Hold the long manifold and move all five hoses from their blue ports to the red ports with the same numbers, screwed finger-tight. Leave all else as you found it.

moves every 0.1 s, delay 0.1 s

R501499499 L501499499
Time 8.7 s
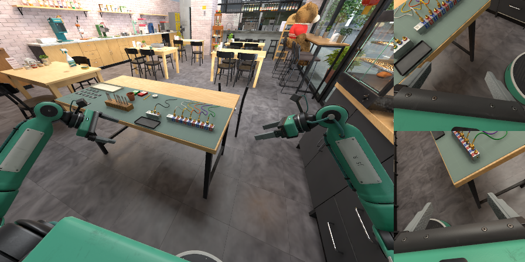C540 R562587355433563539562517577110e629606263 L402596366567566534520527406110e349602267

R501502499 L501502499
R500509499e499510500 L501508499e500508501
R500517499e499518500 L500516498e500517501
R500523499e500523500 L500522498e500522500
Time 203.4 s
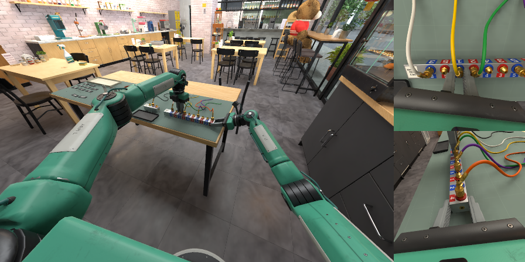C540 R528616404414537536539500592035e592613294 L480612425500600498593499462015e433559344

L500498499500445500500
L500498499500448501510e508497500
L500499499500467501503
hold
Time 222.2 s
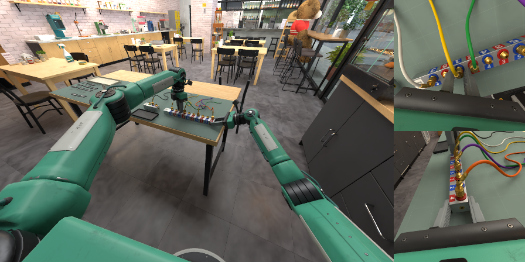C540 R522615406414537536539500592035e586613296 L474611426500600499543499410015e427557346

L501499498500467500493
L501499498500447500500
L501499498500444500500
L500499498500445500500
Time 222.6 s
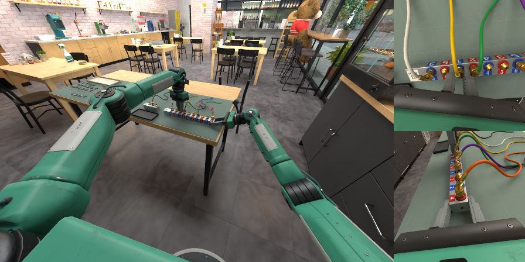C540 R522615406414537536539500592035e586613296 L474611426500600499588499453015e427557346

L500499498499445500500
L500499498499444500500
L500499499500448501510
L500499499500467501503
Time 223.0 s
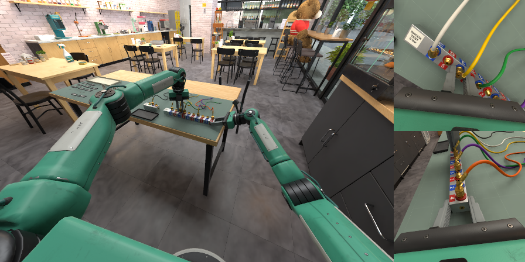C540 R522615406414537536539500592035e586613296 L474611426500600499595500532025e427557346

L501499498
hold
L500498498500504500500
L500498499500523500500
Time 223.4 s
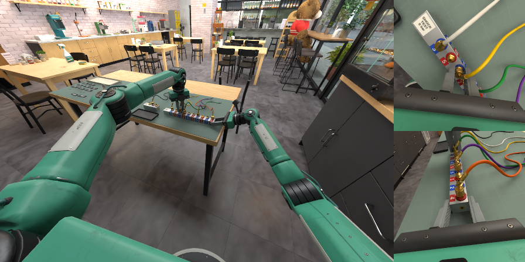C540 R522615406414537536539500592035e586613296 L474611426500600498592501540018e427557346

L500499499500544499500
L501499498500554499500
L500499498501556500500
L500498499501555500500
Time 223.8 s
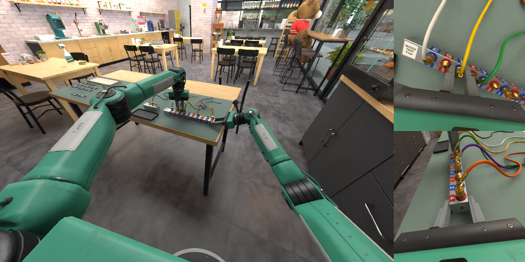C540 R522615406414537536539500592035e586613296 L474611426500600498595500468018e427558346

L500499499500556500500
L501499498500556500500
L501499498500548499492
L500498499500509499500
